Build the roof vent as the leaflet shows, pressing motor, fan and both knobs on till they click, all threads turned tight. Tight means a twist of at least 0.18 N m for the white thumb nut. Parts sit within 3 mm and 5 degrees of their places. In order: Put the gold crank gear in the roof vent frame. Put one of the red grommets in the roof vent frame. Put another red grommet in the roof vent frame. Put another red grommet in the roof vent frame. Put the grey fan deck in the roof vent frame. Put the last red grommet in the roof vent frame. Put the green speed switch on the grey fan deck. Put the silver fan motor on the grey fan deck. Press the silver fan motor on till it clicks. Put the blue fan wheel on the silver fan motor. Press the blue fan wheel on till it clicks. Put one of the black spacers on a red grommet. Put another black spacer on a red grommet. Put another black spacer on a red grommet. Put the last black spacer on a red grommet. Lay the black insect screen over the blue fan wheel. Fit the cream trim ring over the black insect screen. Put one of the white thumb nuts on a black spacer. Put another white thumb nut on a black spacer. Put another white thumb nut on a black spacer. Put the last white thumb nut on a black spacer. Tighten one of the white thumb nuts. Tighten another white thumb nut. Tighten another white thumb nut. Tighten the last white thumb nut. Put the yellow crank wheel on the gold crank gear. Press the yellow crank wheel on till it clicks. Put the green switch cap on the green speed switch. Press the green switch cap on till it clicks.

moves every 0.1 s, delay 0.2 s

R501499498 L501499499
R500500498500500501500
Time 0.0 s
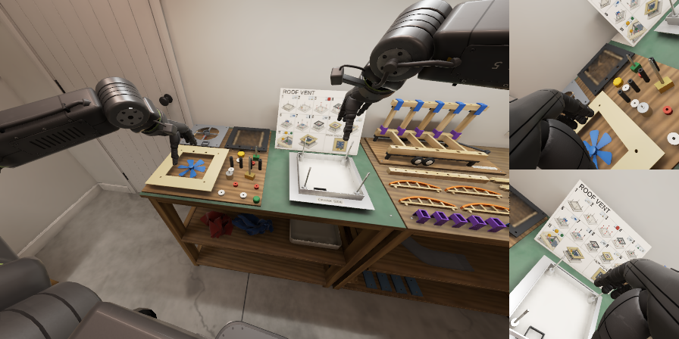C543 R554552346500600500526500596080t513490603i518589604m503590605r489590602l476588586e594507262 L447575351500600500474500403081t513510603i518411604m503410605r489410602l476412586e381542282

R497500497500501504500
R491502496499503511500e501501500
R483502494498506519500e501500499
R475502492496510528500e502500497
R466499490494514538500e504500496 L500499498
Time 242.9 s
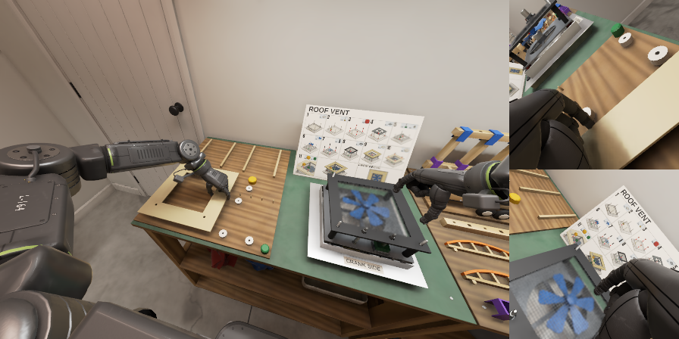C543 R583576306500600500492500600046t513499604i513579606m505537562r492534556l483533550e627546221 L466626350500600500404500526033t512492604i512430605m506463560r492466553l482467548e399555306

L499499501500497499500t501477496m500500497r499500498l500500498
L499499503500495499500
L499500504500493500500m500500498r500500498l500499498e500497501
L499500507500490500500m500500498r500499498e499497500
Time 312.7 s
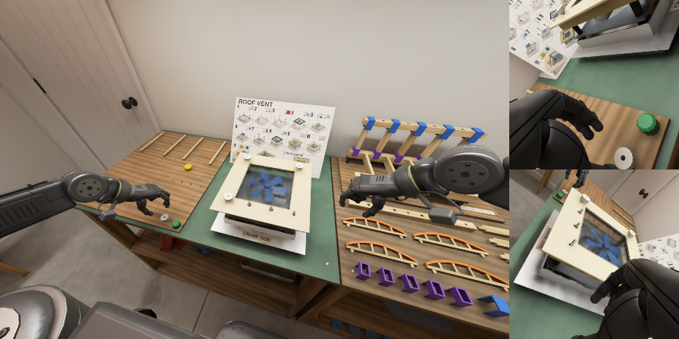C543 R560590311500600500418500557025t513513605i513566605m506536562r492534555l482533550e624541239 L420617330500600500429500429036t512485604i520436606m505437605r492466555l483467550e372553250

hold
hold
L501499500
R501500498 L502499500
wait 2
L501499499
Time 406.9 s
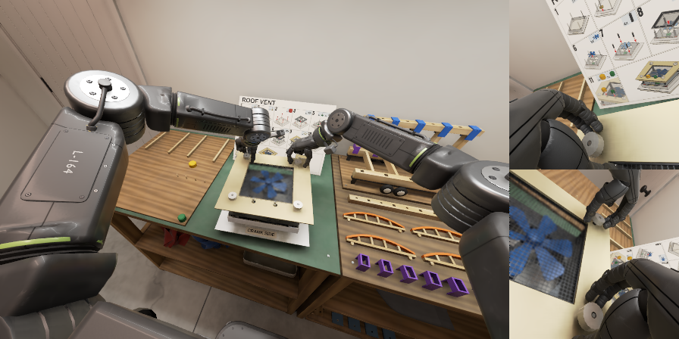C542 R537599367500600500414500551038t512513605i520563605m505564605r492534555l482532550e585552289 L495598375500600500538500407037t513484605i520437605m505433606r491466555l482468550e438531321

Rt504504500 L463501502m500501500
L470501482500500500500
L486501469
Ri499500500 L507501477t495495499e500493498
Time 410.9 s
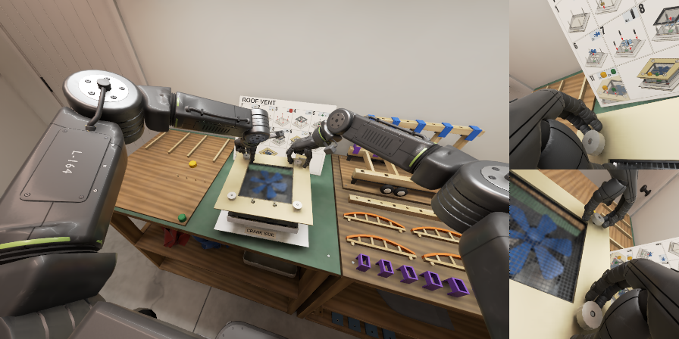C542 R537600367501600500414500551037t513514605i520563605m506563605r492534555l482532550e586552289 L494598375500600500538500407037t512484604i520436605m504432606r491466555l482468550e438531321

L464501505m500501500e471496494
Rt499503500 L467501496i500499500
Rm499501501
Rt499502500i500499500
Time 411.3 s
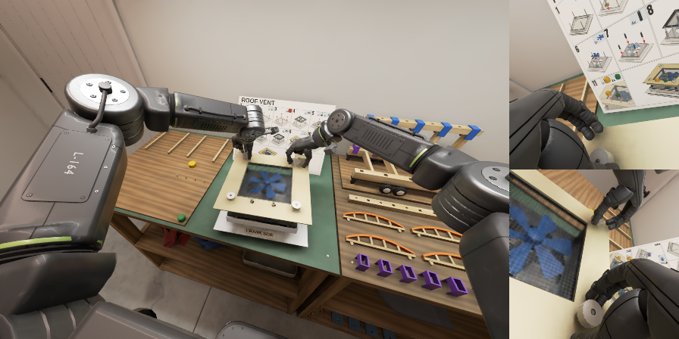C542 R537600367499600501414499551037t514516604i520565606m506565605r492534555l482532550e585552290 L487598379500600500538500407039t517490605i520438605m505438605r491466555l482468550e434531320

Lt497493499
Rt499502500 Lt499497500
Lt500499500
L501501499t501501500
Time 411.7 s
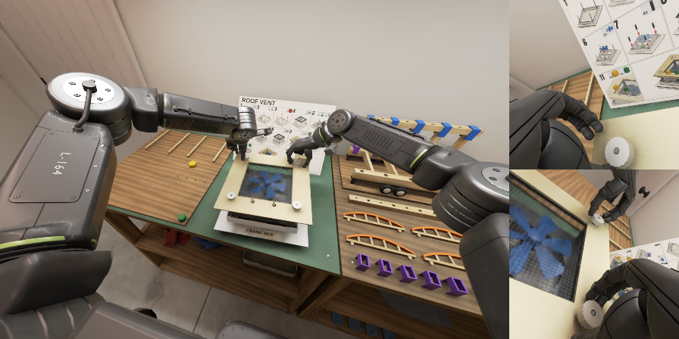C542 R537600367499600501414499551037t513515604i519564606m505564605r492534555l482532550e586552289 L485599378500600500538500407033t511483604i520437605m505437605r491466555l482468550e432531320

Ri501501500 L503501487
L506501475
L515501479
Ri501501500 L524501492
Rm500502501 L531501505
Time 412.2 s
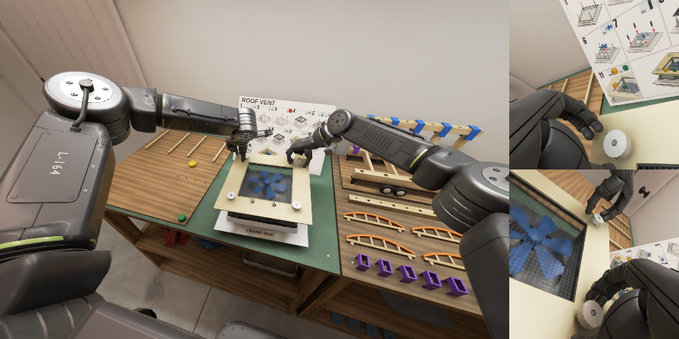C542 R537600367499600501414499551037t513515604i520564605m505564605r492534555l482532550e586552289 L486599375500600500538500407034t512484604i520437605m505437605r491466555l482468550e431531319

Rt499502501 L532501513
L519501522i501506500
L501501528i500504500e510505503
Rt498503501 L478502520i500501500m501505499
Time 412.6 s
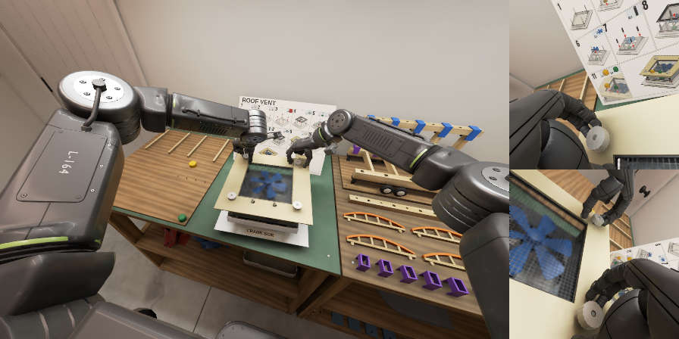C542 R538600367500600501414500551037t513514604i520564605m505564605r492534555l482532550e586552289 L493598374500600500538500408038t512484604i520435605m504433606r491466555l482468550e437531321

L464501504m500502500
L470501482m500501500
Rt498501500 L486501470t497497500
Rt498500500 L507501477t496494500m500499500
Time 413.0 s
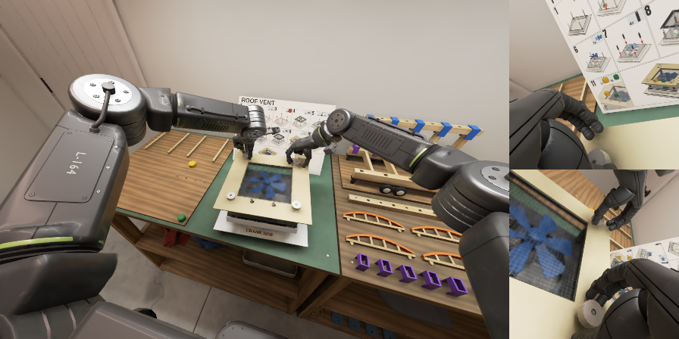C542 R537600367500600500414500551037t513516605i521565605m505565605r492534555l482532550e585552290 L488598379500600500538500407038t517489605i520438605m505438605r491466555l482468550e433531320

L523502491t499498500e517497503
Rt498501500 L532502505
Rm501502501 L533502513
Ri499501500 L519502522i501506499
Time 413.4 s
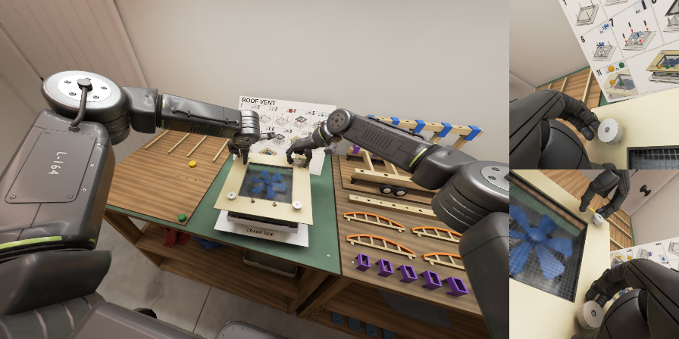C542 R537600367500600500414500551037t513514605i520564605m505564605r492534555l482532550e586552290 L489598373500600500538500408035t512483604i519434606m505437605r491466555l482468550e435530320

L501501528i500503500m501504500
L478501519m501505499
Ri499500501 L464501503m500501500
Ri500500501 L470501482e468492491
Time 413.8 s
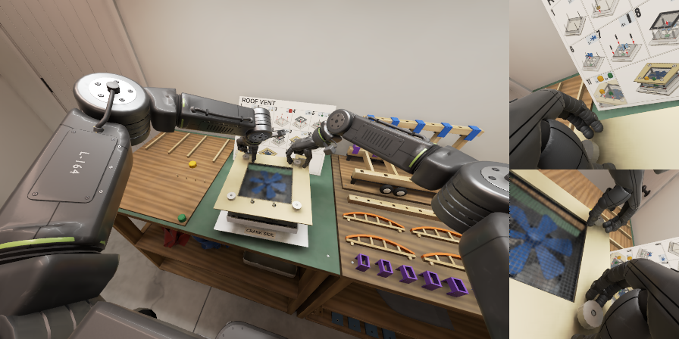C542 R537600367500600500414500551037t513515604i520565605m505565605r492534555l482532550e585552290 L494599379500600499538499407034t512484604i520438605m505437605r491466555l482468550e438533322

L486501470i500499500
Rt497500501 L507501477t496495500
L522501491t499498500
L532501504
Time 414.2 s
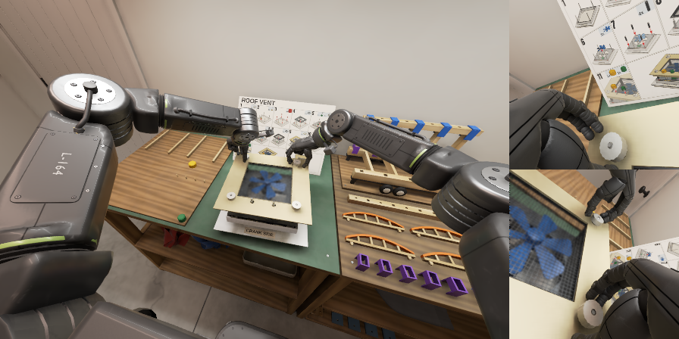C542 R537600368500600501414499551037t513515604i520564605m505565605r492534555l482532550e586552290 L486599374501600500538500407035t513485604i520438606m505437605r491466555l482468550e431530319

L533502513t501500500i501503500
L519502522i501506499
Rt498501500m500502501 L501502528
Ri501502500 L478501519i500501500m501504499e487501498
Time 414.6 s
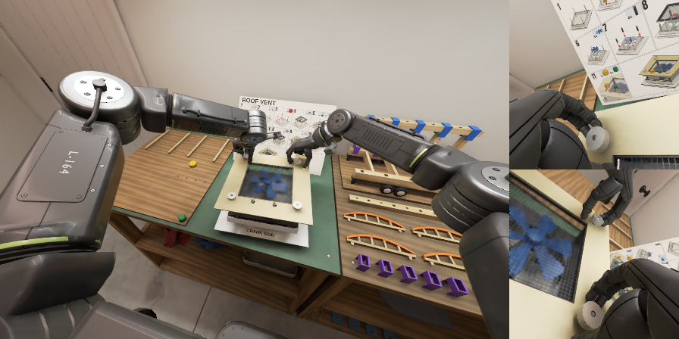C542 R537600367500600500414500551037t513514605i519563605m506564605r492534555l482532550e586552289 L494599375500600500538500407036t512484605i520436606m505433606r491466555l482468550e439532321

L464501503m500501500
L470500482i500499500
L486501470t496498499
L507501477t495495499
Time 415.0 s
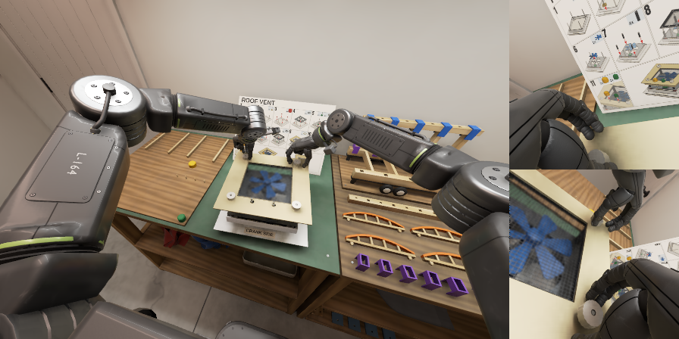C542 R537600367500600500414499551037t513515604i520565605m506565605r492534555l482532550e585552290 L488599379500600500538500407038t518488605i520438605m505437605r491466555l482468550e433531320

Rt497499500 L522502491t498498500
Rm500501501 L532501504
L533501512
L520501522t501500500i500506500e524503505
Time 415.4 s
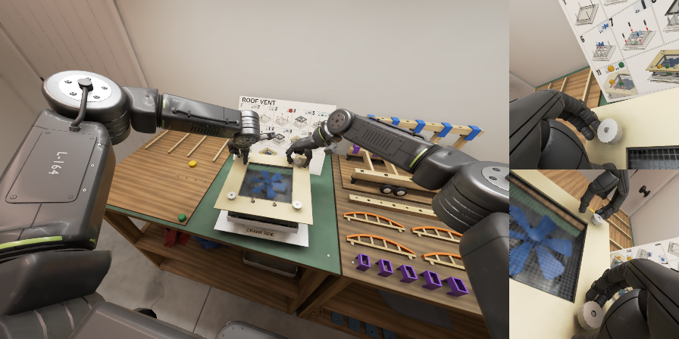C542 R537600368500600501414500551038t512514604i520564605m505564605r492534555l482532550e586552290 L489599373500600500538500408036t512484604i520433605m505437605r491466555l482468550e435531320

Rt498501501 L501502528
L478502519i500501500m501505499
Rt497501501 L464501503m500501500
L471501482i500499500
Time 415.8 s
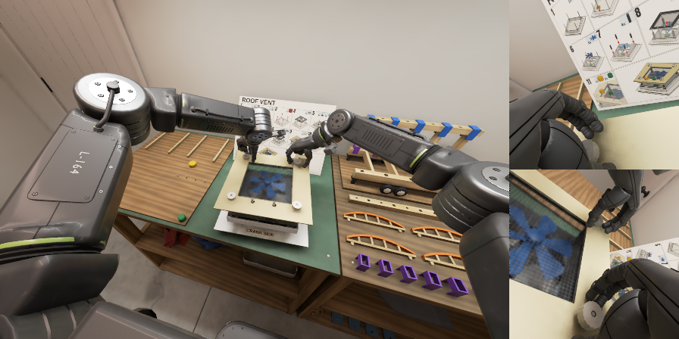C542 R537600367500600501414499551038t513514604i520565605m505564605r492534555l482532550e585552289 L494599378500600499538499407034t513484605i520438605m505436606r491466555l482468550e440532322

Rt497500501 L485501469t495498500
L496501473t495495499
L502501483
Rm499501501 L503501493t500499500
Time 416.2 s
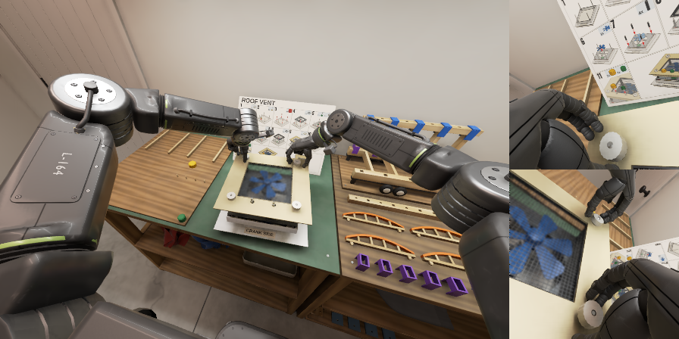C542 R537600367500600500414500551037t512514605i520565605m505565605r492534555l482532550e586552290 L486599374501600500538500407035t513485605i520438605m505438606r491466555l482468550e430531319

hold
Rt498500500
hold
hold
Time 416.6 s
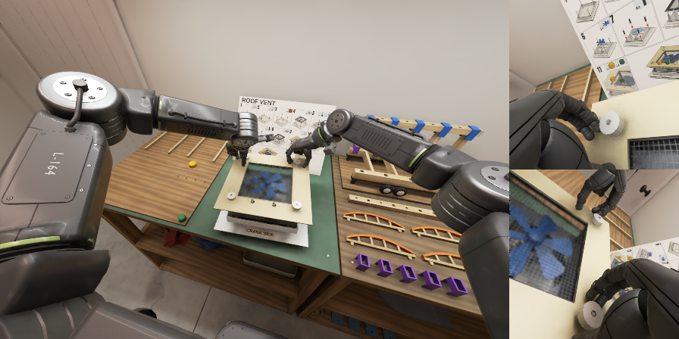C542 R537600367500600500414500551038t512514605i520565605m505564605r492534555l482532550e585552290 L486599371500600500538500407034t512484605i520437605m505438606r491466555l482468550e430531319

Rt498500500m500501501
Ri500500501
L502501502
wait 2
L502502501
Rt499500501m501501501
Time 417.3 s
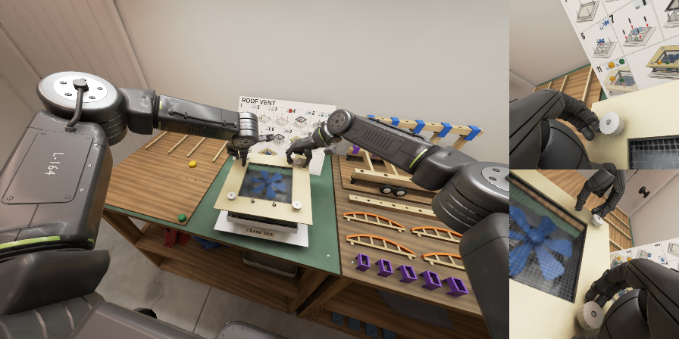C542 R537600367499600501414499551037t512514604i520564606m505564605r492534555l482532550e586552290 L486599371500600500538500407034t512484605i520437605m505438606r491466555l482468550e430531319

hold
Ri499500500
L507501504
Ri499500499 L517501508i500501500
Rt499500500m500502501 L526501512e527501506
L534501513e534502507
L528501519i501506500e530503506
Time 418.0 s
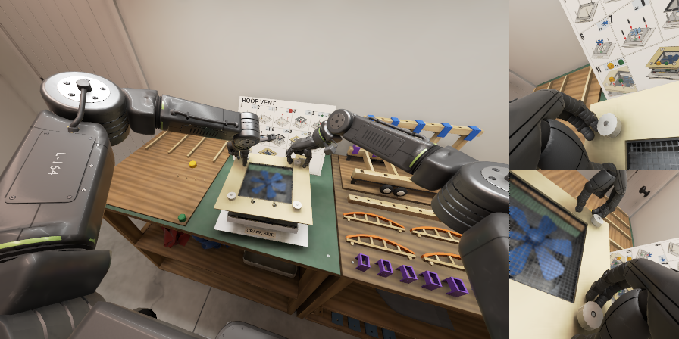C542 R537600368500600501414500551037t512514605i520564605m505564605r492534555l482532550e586552290 L488599372500600500538500408034t512484605i519436605m505438606r491466555l482468550e432531320

Rt499502500 L512501527i501506500m501502499
L490501525i500501500
Rm500503502 L469502512
Rt499501501i500499501 L466501492
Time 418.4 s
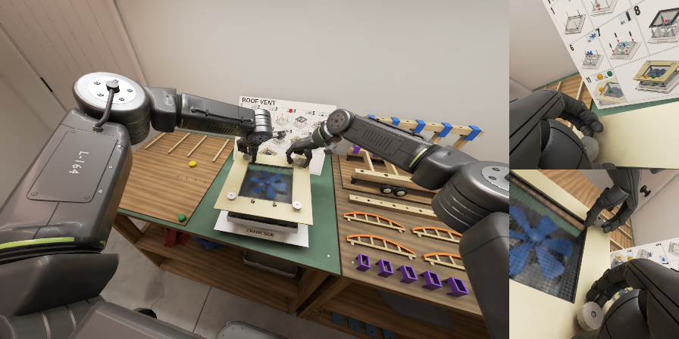C542 R537600367500600501414500551038t513514604i519565605m505565605r492534555l482532550e585552290 L495599378500600499538499407033t512484605i520439606m505437605r491466555l482468550e440532322

Ri500500501m500501501 L478501473
Rt500507500i500497500m500497500r500500499l501500499 L496501471
Rt501512498i500493499m499493499r500500497l501500498 L515501483e508494500
Rt501513498 L528501499
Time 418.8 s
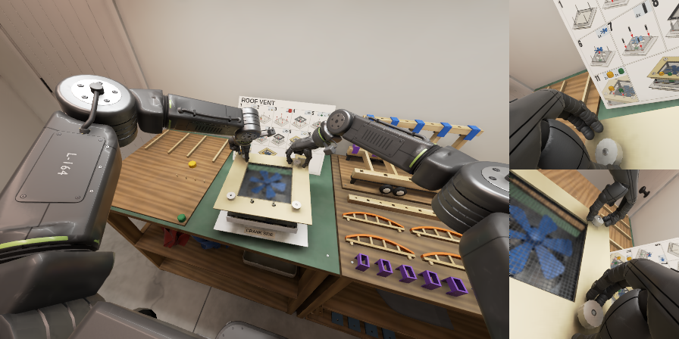C542 R537600367500600501414499551037t513515604i519565605m506565605r492534555l482532550e585552290 L487599377500600500538500407036t514486605i520438605m506437605r491466555l482468550e432532320

Rt501511498i500494499m500496499l501500498 L535501509
Rt500508499i500495500m500501500r499500498l501500498 L528502517
Rt500506500i500497500r499500498 L511501526i500505499
Rt500505500m500503500r500500498l500500498 L488502524i500501500m500506500
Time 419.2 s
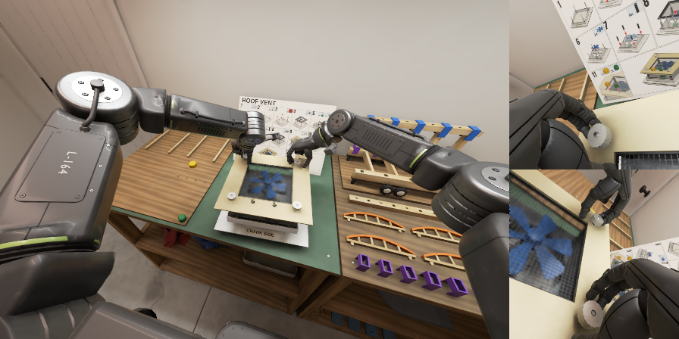C542 R538600367500600500414500551034t513515604i520564605m505559604r492534553l483532548e586552289 L492599374500600500538500408037t512484605i520434606m505435605r491466555l482468550e436531321

Rt500503500i500498500m500502500r500501498l500501499 L468501512m500502500
Rr500501500 L465501492e468494492
Rt499502501m500501501l500501501 L478501473m500499500
Rt500503500r500500502 L496501472
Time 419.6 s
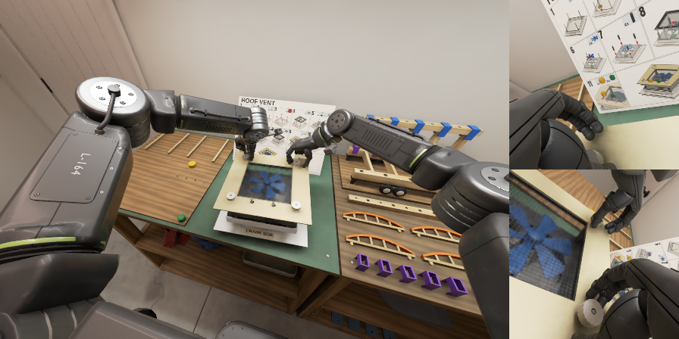C542 R537600367499600500414499551035t513515604i520565605m505562604r492534550l483533546e585552289 L490600380500600500538499407036t516486605i520438605m505438605r491466555l482468550e434533321

Rt500505500i499496500m500499500r500500501 L515501483
Rt500506500r500500499l500500499 L527501498
Rt500507500 L534501508
Rt500508500i500496500r500500498 L527501517
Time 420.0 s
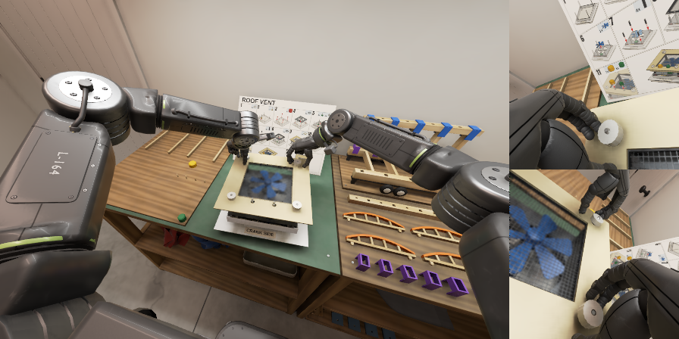C542 R537600367500600500414500551035t513515604i520564605m505561604r492535552l482534547e586552290 L488599373500600500538500407035t513484605i520437606m505437605r491466555l482468550e432531320

Rr500501498l500501498 L511501527i500506499
Ri500497500 L489501525i500502500m501506499e499503501
Rt500506500i500497500 L468501512i500500499
Rt500504500i500497500m500501500l500500501 L465501492i500499500m500501500
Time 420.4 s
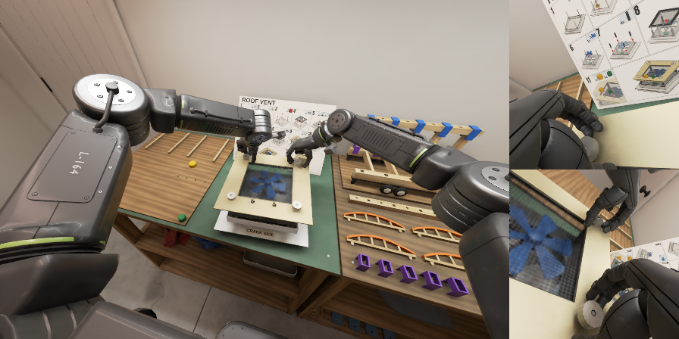C542 R537600367500600500414500551035t513515604i520564605m505561604r492535550l482534545e585552290 L495599377500600499538500407035t513484605i520438605m505436606r491466555l482468550e440533322

Rt500503500r500499501 L478501473
Rt500502500m500502500r500499502l501499502 L497501471
Rt500501501i500498501m500502501r500499503l501499502 L516501483
Rt500504501i500498501m500501501 L528501498
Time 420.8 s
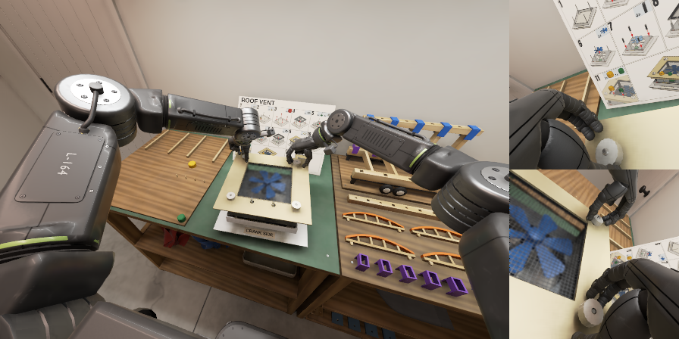C542 R537600367500600500414500551035t513515604i520565605m505562604r492535549l482534545e585552289 L486599376500600500538500407035t513485605i520437605m506438605r491466555l482468550e431531320

Rt500508500i500496500m500498500 L534501508e534499506
Rt500512499i499495500m500497500r500501498l500501499 L527501517i500505500e533496504
Rt500509499i500497500m500498500r500500498l500500498 L511501526i500505500e522497502
Rt500507500i500498500m500501500r500500498 L496501523i500501500m501506499e506498500
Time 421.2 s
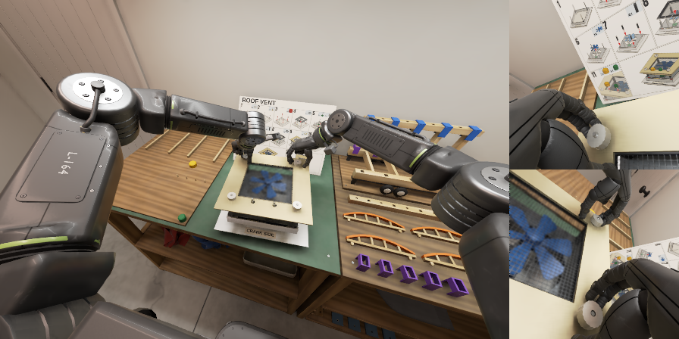C542 R538600367500600500414500551036t513514604i520563605m505561605r492534552l482533547e586552289 L493599374500600500538500408037t513484605i520435605m505433606r491466555l482468550e439531321

Rt500505500i500498500l500500499 L485501506m500502499
Rt500503500m500502500 L484500493
Rt500502500i500497500m500502500r500500501l500500501 L489500489m500499500
Rt500502500i500498500r500500502l500500502
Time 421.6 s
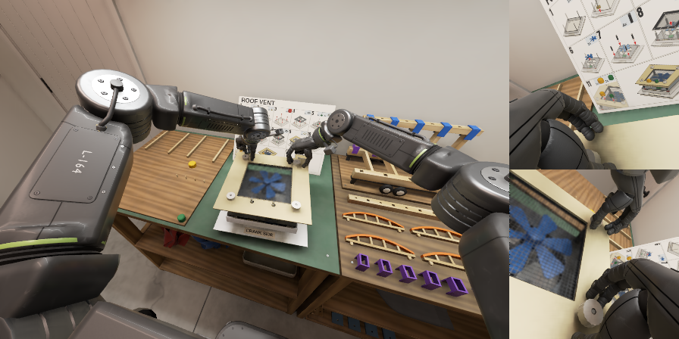C542 R537600367499600500414499551035t513516604i520565605m505561605r492535550l482534545e585552289 L492600379500600500538500407033t512484605i520438605m505438605r491466555l482468550e438530321

Rt500502501
Rt500505500i500497500m500500501
Rt500509500i499495500m500497500
Rt500511499i499494500r500500498l500501498
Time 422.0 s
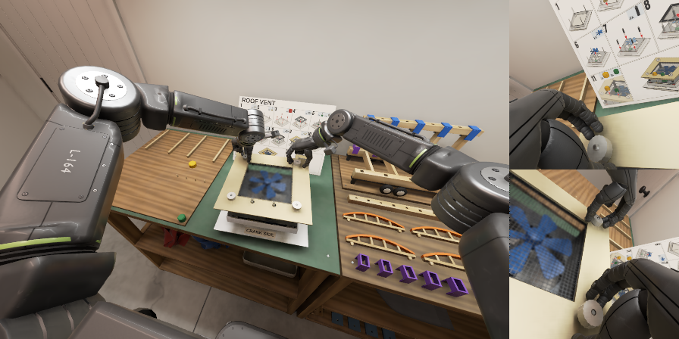C542 R537600367500600500414499551036t513515604i520564605m505562605r492535551l482534547e585552290 L490599376500600500538500407034t512484605i520438605m505437605r491466555l482468550e437529320

hold
Rt500508500i500495500
Rt500506500i500496500m500502500r499501498l500500498 L500501501
Rt500504500i500497500r499501499l501500500
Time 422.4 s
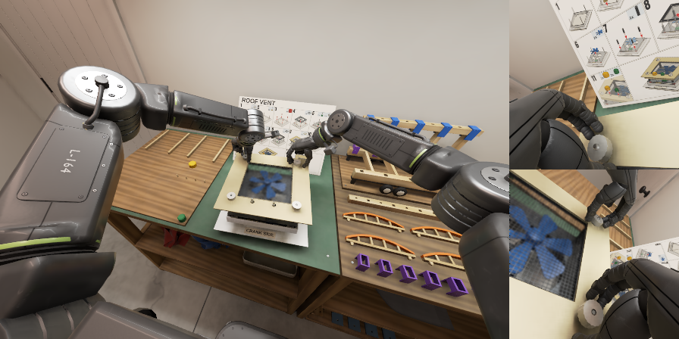C542 R537600367499600500414499551034t513515604i520565605m505560604r492535550l482535545e585552290 L490599376500600500538500407034t513484605i520438605m505437605r491466555l482468550e437529320

Rt500503500m500503500r500500501l501499501
Rt500502500i500498500
Rr500499502l500499502
Rr500500502
Rt500507500i500496500m500499500r500500501
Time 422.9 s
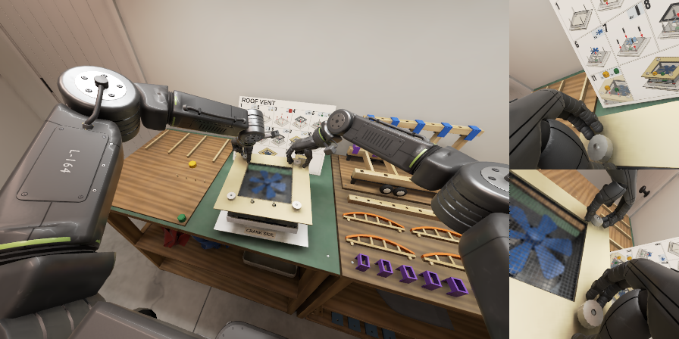C542 R537600367500600500414499551036t513515604i520564605m505562604r492535550l482534545e585552289 L490599376500600500538500407034t513484605i520438605m505437605r491466555l482468550e437529320

Rt500512499i499494500m500496500r500501499l500501499 L500501501t500497500i500503500m500503500
Rt500514498i499493499m500495499r500500498l501501498 L499501502t500495500i500505500m500505500
Rt500513499i499493500 L498501502t500495500i500505500
Rt500509499i500495500m500501500r500500498l500501498 Lt500495500i500505500m500505500
Rt500507500 L499501502500501500500t500495500i500505500m500505500
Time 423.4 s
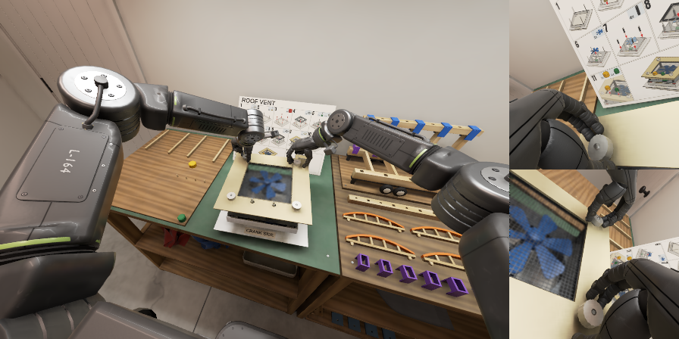C542 R537600367500600500414499551033t513516603i520564605m505558604r492535550l482534545e585552290 L490599376500600500538500407027t513481605i520441605m505441605r491466555l482468550e437529320

Rt500504500i500498500m500503501 L499501502500502500500t500500499i500505500m500505500
Rt500503501m500503501l500499501 Li500505500m500505500
Rt500502501i500499501r500500502l501499502 L499501501500502500500t500494498i500502499m500502499
Rt500502501 L500501501500504500500t501482496i499506498m500505498r500500498l501499499
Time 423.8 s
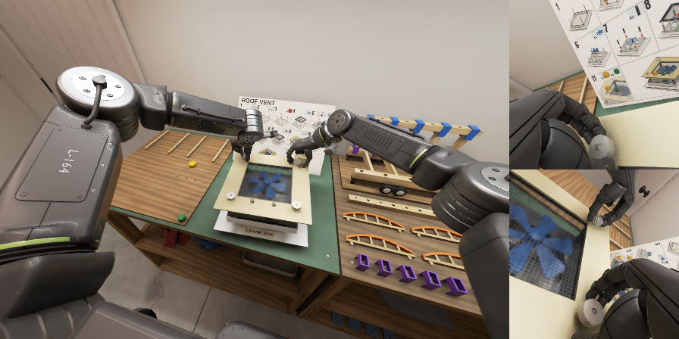C542 R537600367500600500414500551033t513516604i520563605m505561604r492535548l482535544e585552290 L489599377500600500536500407021t513480604i520446606m505446605r491466555l482468550e436529320

Rt500501500m500502500r500499503l501499502 L500501501500515500500t502473491i498510496m499509495l501500498
Ri500501500l500499502 L501501501499528500500t502471490i498512496m499511495r500500497
Rr500499502 L500501502499538500500i498513496l501500498e466512495
Rr500500502l500500502 L500500502500543500500i498513495r500500498l501500498
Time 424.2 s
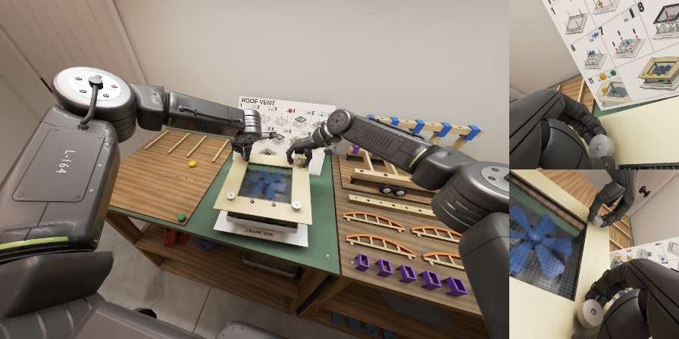C542 R537600368499600500414499551034t513516604i520562605m505562605r492534551l482534546e585552290 L490599377500600500529500404018t514477604i520447605m505447605r491466554l482467548e434529320

Rt500501501 L500501502500545500500t500473489r500500498
Rt500502501i500500501 L500501502501544500500r500500498l500500498
Rt500505501i500499501m500499501r500500499l500500499 L500500502501533499500
Rm500499500r500500498 Lt498474489r500500498l500500498
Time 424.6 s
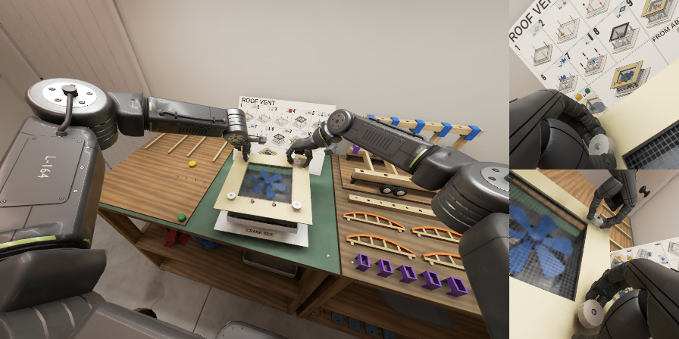C542 R537600367500600500414500551035t513515603i520562605m505563604r492534553l482533548e585552290 L490599377499600499479499402017t516476605i519446605m504448605r492466551l483467546e423534318

Rl500500498
Rt500503500 Lt496474489i499514495r500499498l500499499
Ri500501500m500501500
Rt500502500l500500501
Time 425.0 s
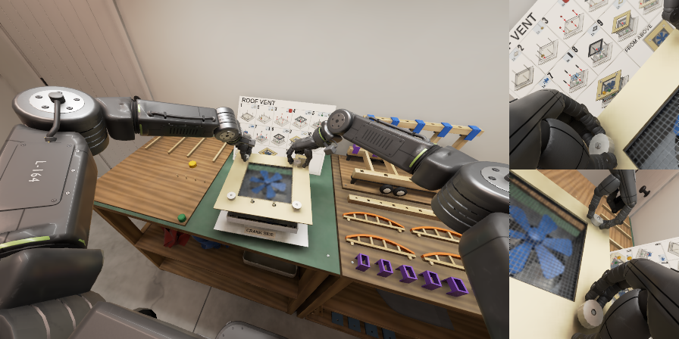C542 R537600367500600500414500551034t513515604i520562605m505562604r492534551l482533547e585552290 L490599377500600500464500407017t517476604i519446605m504448605r492466549l482467544e420535317

Rt500501500r500500501 L501500502500503500500t495474489r500499499l500499499
Rm500501501 L501501502500512500500
Rt500501501r500500502l501500501 L501501501500523500500e493504498
L501501501500532500500
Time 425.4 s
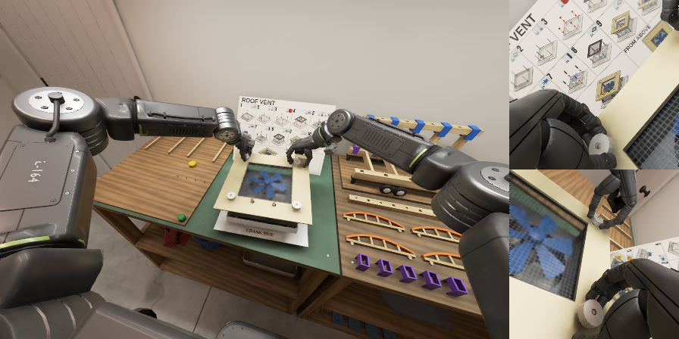C542 R537600367500600500414500551034t513515603i520562604m505562604r492534552l482533547e585552290 L490599377500600500461500408017t516476604i521447605m504448605r492465548l482466543e419535317

Rt500501501 L501500501500535500500t495474490r500499499l500499500
Rl500500501 L501500502500528500500
hold
hold
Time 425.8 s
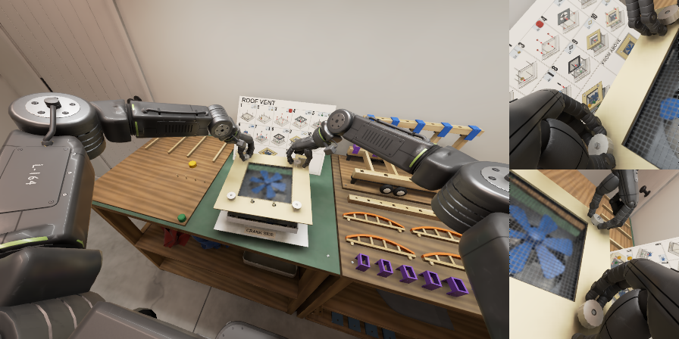C542 R537600367500600500414500551034t513515604i520562605m505562605r492534553l482533548e585552290 L490599376500600499436499423017t515476604i521447605m504447605r492464547l482465543e417537316

hold
Lt494474489
Rr500500501
L501500501500502500500
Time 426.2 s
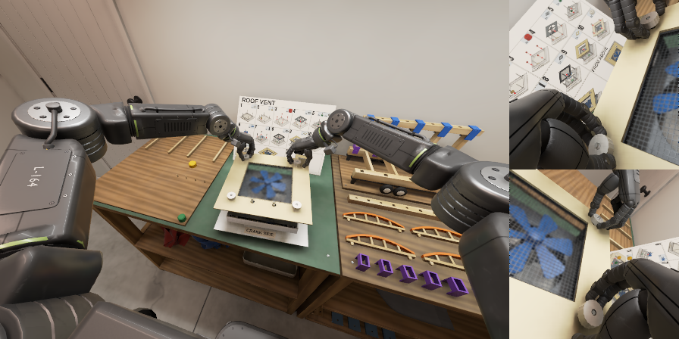C542 R537600367500600500414500551034t513515604i520562605m505562605r492534553l482533549e585552290 L490599377500600500429500430017t515476605i521447605m504447605r492464547l482465543e416539316

L501501501500508500500
L501501501500516500500
L500501501500523500500t493474489
L500500501500525500500
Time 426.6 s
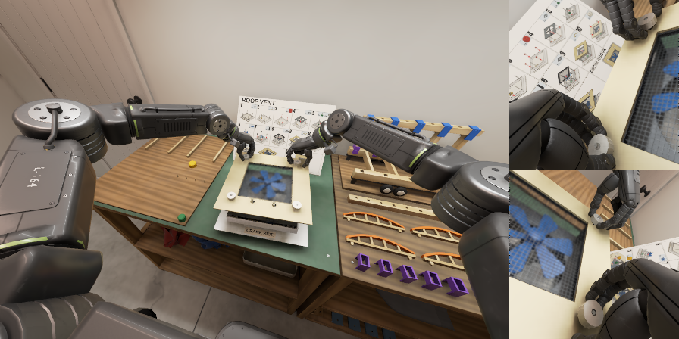C542 R537600367500600500414500551034t513515604i520562605m505562605r492534554l482533549e585552290 L490599376500600500424500435017t515476604i521447605m504447605r492464547l482465543e416540317

L501500501500520499500
Lt500477491i497515495
hold
Lt504478492
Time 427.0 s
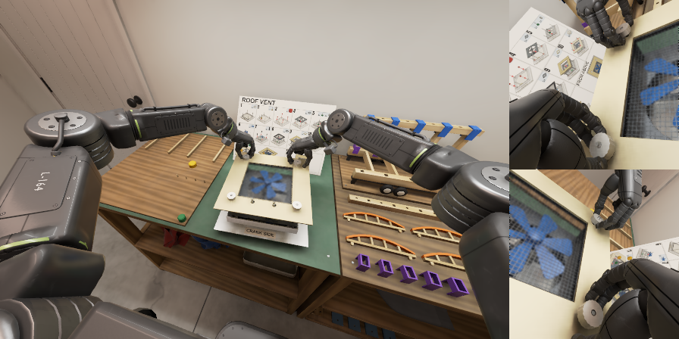C542 R537600367500600500414500551034t513514604i520562605m505561605r492534554l482533549e586552289 L490599377500600500412500452015t507474603i521446605m504448604r492464547l482465543e416545317

hold
hold
L501501499500508501500t505474490i497517494m500511495
L501501499500516501500t506472488i497519493m500512494
L502501499500523500500e508510505
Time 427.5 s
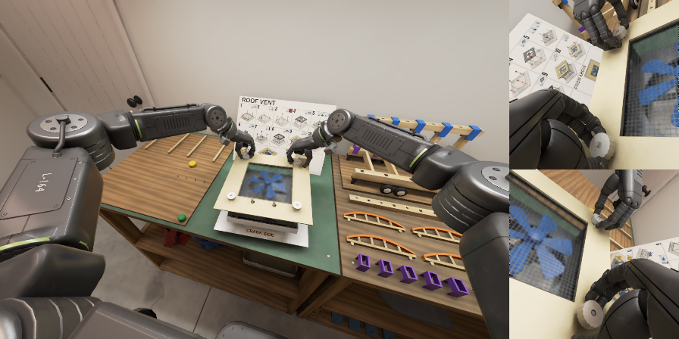C542 R537600367500600500414500551034t513514604i520562605m505561605r492534554l482533549e586552289 L490599377501600500411501454015t508475604i520446605m504448604r492464547l482465543e416545317

L502500499499524500500i498520492
L502501498499519500500
hold
hold
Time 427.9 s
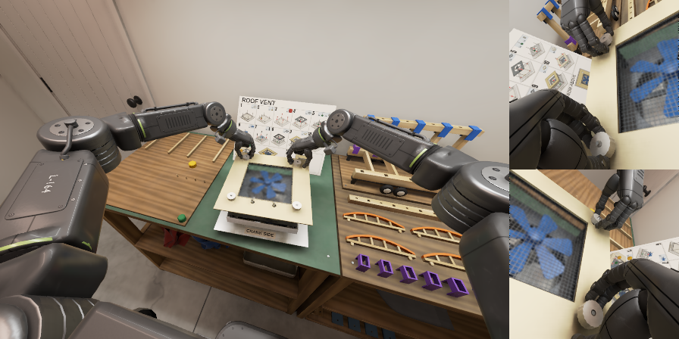C543 R537600367500600500414500551034t513514604i520561605m505561604r492534554l482533549e586552289 L490600377500600500404500474015t511475604i520445606m504449604r492464547l482465543e418549318

hold
hold
hold
L502501498500511500500
